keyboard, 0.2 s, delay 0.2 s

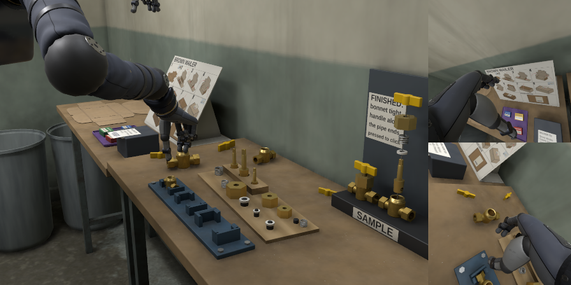R -107 368 1107, -1 100 2, 47 -1 88, 52, tips 14 13 124, 24 80 125, 7 80 125, -10 40 66, -22 39 60. L -215 21 1492, 0 100 0, -48 0 -88, 96, tips 15 12 123, 21 -106 124, 4 -106 125, -13 -107 122, -28 -104 102. Base. Camera 448, -1 30 95, 100 3 0

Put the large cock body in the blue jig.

R> d1 w25 q11 x1
